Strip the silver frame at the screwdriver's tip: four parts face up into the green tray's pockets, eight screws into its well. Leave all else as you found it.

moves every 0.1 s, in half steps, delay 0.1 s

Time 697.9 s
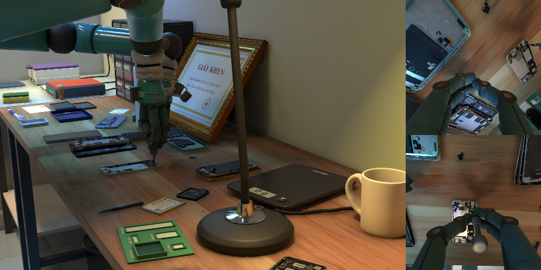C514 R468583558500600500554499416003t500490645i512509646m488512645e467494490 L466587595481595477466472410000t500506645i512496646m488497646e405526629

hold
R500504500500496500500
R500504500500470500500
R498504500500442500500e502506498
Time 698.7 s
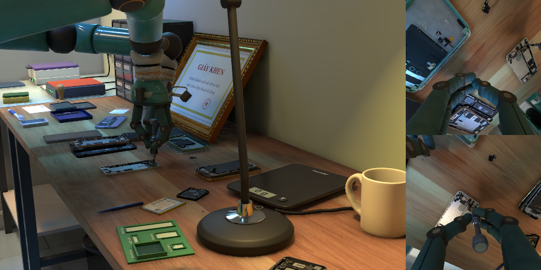C514 R467583558500600500597500474003t500490645i512509646m488512645e468496489 L466587595481595477466472410000t500506645i512496646m488497646e405526628

R497504496498396500500e503510493
R497504496498396500500
R499506496500396500500
R499506494500402500500e503508491
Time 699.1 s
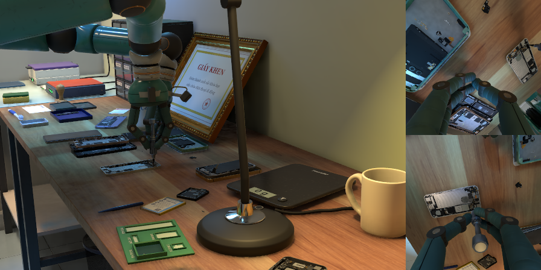C514 R467583558500600500588500548003t500490645i512509646m488512645e468498488 L466587595481595477466472410000t500506645i512496646m488497646e405526628

R499504496498438500500
R500504498498476500500
hold
hold
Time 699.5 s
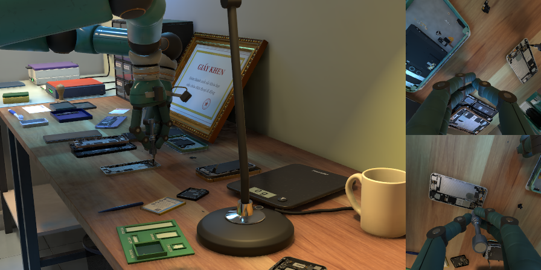C514 R467583557501600500571500570003t500490645i512509646m488512645e468498488 L466587595481595477466472410000t500506645i512496646m488497646e405526629

hold
hold
hold
hold
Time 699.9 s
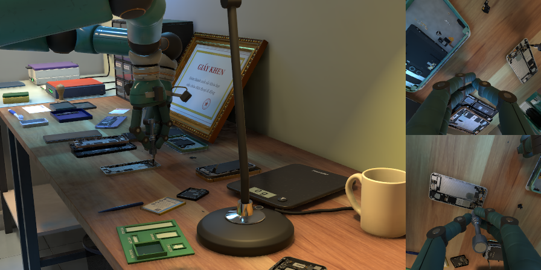C514 R467583557500600500571500570003t500490645i512509646m488512645e468498487 L466587595481595477466472410000t500506645i512496646m488497646e405526629

hold
hold
hold
hold
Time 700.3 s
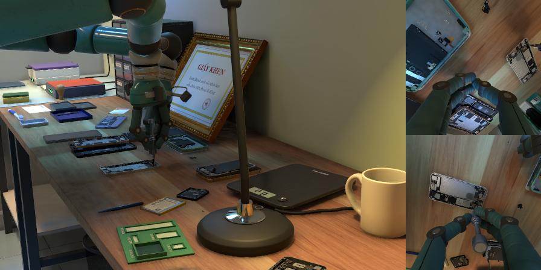C514 R467583557500600500571500570003t500490645i512509646m488512645e468498487 L466587595481595477467472410000t500506645i512496646m488497646e405526629

hold
R502506498500496500500
R502504498500470500500
R500504498500442502500
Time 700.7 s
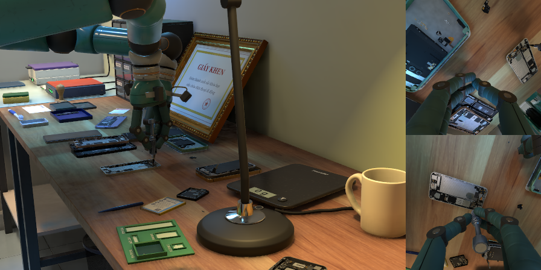C514 R467583557501600500565500576003t500490645i512509646m488512645e468498487 L466587595481595477466472410000t500506645i512496646m488497646e405526629

R502506498498418500500e502508498
R501504496498404500500
R501504496498396500500e501506496
R503504495500394500500
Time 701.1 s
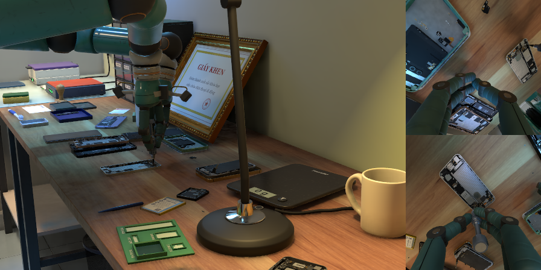C514 R467583557500600500504500600003t500490645i512509646m488512645e469500486 L466587595481595477467472410000t500506645i512496646m488497646e405526628

R502504498500396500500
R502504498498396500500e502508498
R502504498498394500500
R502504498498402500500e500502502
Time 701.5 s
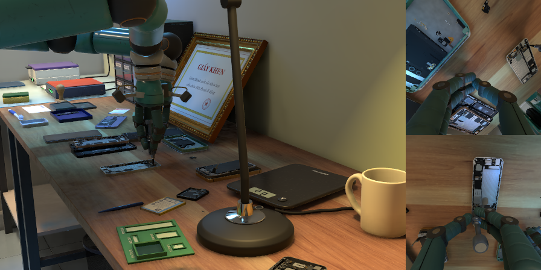C514 R467583556500600500433500574003t500490645i512509646m488512645e469502485 L466588595481595477466472410000t500506645i512496646m488497646e405526628

R502504498500438500500
R500504500500476500500
hold
hold
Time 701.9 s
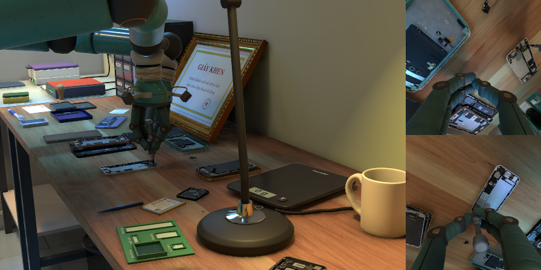C514 R468583556500600500415500553003t500490645i512509646m488512645e469501485 L466587595481595477466472410000t500506645i512496646m488497646e405526629

hold
hold
hold
hold
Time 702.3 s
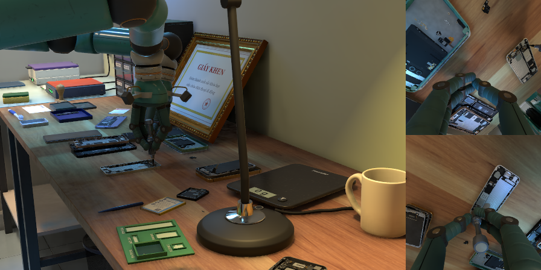C514 R468583556500600500415500553003t500490645i512509646m488512645e469501485 L466587595481595477466472410000t500506645i512496646m488497646e405526629

hold
hold
hold
hold
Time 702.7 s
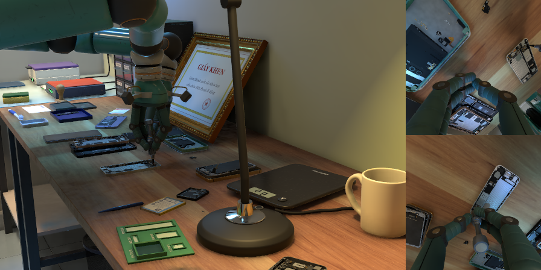C514 R468583556500600500415500553003t500490645i512509646m488512645e469501485 L466587595481595477467472410000t500506645i512496646m488497646e405526629

hold
hold
R500506498498470500500
R502506500498440500500
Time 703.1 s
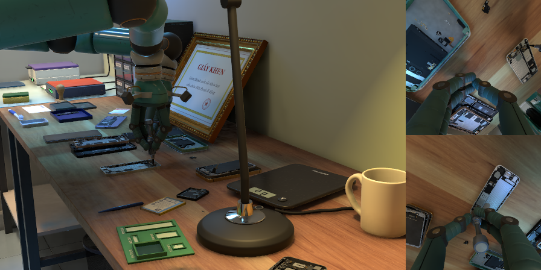C514 R468583556500600500411500546003t500490645i512509646m488512645e469502485 L466587595481595477466472410000t500506645i512496646m488497646e405526629

R502504500498416500500
R502504500500402500500e500504502
R502506502500398500500
R502506502498396500500
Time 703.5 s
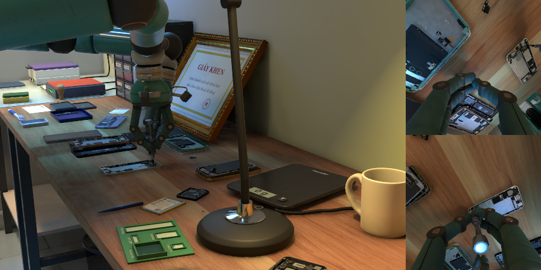C514 R468583557500600500402501481003t500490645i512509646m488512645e469503485 L466587595481595477466472410000t500506645i512496646m488497646e405526628

R500506502498396500500
R500506502498396500500e501504504
R500506502498396500500
R500506500498402500500
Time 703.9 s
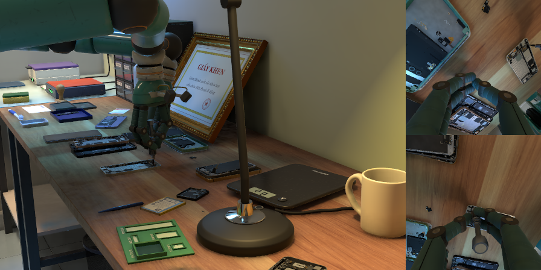C514 R468583557500600500442500418003t500490645i512509646m488512645e469504486 L466587595481595477466472410000t500506645i512496646m488497646e405526628

R500506500500438500500
hold
hold
hold
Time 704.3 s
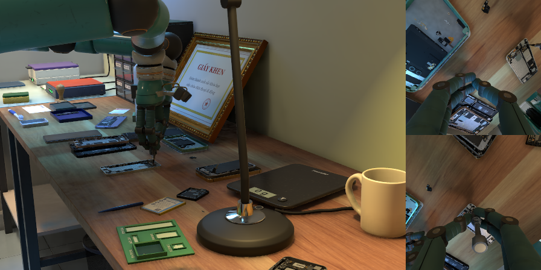C514 R469583558501600500467500406003t500490645i512509646m488512645e470505485 L466587595481595477466472410000t500506645i512496646m488497646e405526628

hold
hold
hold
hold
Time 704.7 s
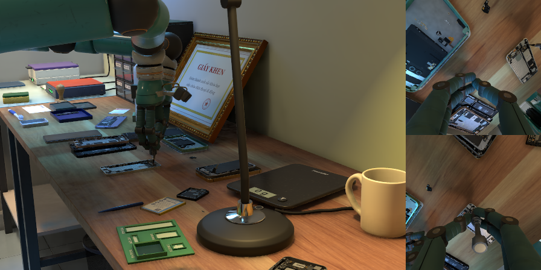C514 R469583558501600500467500406003t500490645i512509646m488512645e470505485 L466587595481595477466472410000t500506645i512496646m488497646e405526628

hold
hold
hold
hold
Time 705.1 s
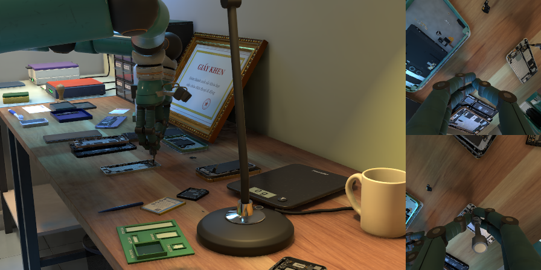C514 R469583558501600500467500406003t500490645i512509646m488512645e470505485 L466587595481595477466472410000t500506645i512496646m488497646e405526628

hold
R500504498
R500502498
R500500500
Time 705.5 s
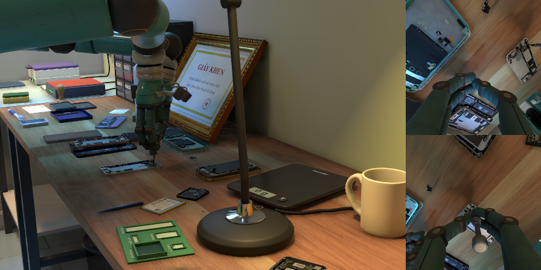C514 R469583557500600500467500406003t500490645i512509646m488512645e470505485 L466587595481595477466472410000t500506645i512496646m488497646e405526628

R500498500
R498496500t500519490i500492497m500481491
R498492500t500515493i500496499m500484493
R500488500
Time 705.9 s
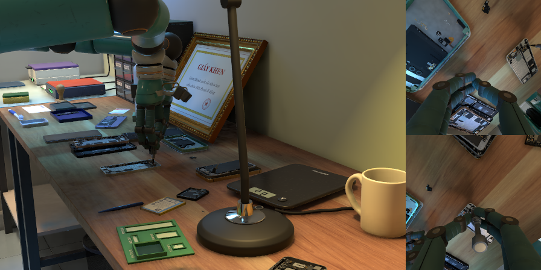C514 R468582557500600500466500406003t500490645i512509646m488512645e470505485 L466587595481595477466472410000t500506645i512496646m488497646e405526628

R502488500500506500500i500495498
R502492498500540500500e498486500
R499498496500580500500e498486500
R499498496500598500500
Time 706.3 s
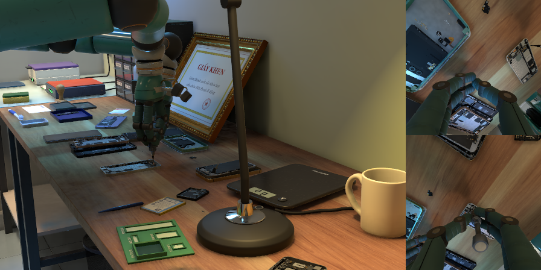C514 R468580557501600500441500420004t500490645i512510646m488513646e469502485 L466587595481595477467472410000t500506645i512496646m488497646e405526628

R499500496500602502500t500517491i500492497m500482492
R500500498500602502500t500519490i500491496m500480491e499494496
R500500498500604500500t500521488i500489495m500479490
R498500498500604498500
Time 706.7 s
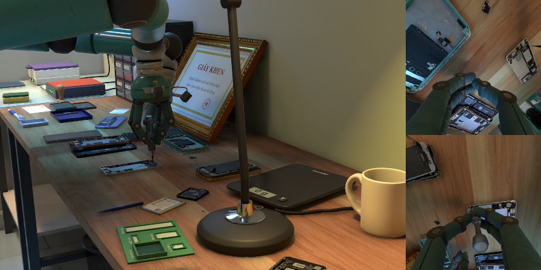C514 R468580556500600500402500482003t500490645i512509646m488513646e469502485 L466587595481595477467472410000t500506645i512496646m488497646e405526628

R498500498502602500500e498488500
R498500498502602500500
R498498498500602500500
R496500499500602500500
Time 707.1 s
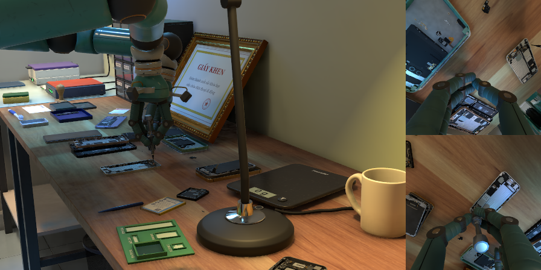C514 R468580556500600500416500554003t500491645i512509646m488513645e469500485 L466587595481595477466472410000t500506645i512496646m488497646e405526629

R496500501500604500500e498492502
R496500503502604500500
R498500502502602500500e497486507
R498500500500602502500
